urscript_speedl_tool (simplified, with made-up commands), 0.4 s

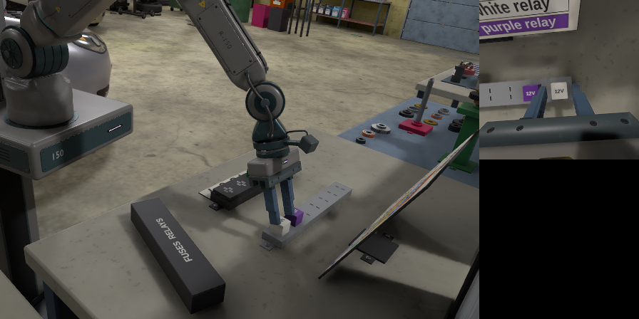R 135 432 659, 27 94 -22, -64 0 -77, 40. Camera 493, 5 44 90, 99 -12 0

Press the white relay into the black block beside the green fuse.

speedl(in_tool([-0.014, -0.002, 0.039, 0.00, 0.00, 0.00]), a=5)
rq_move(163)
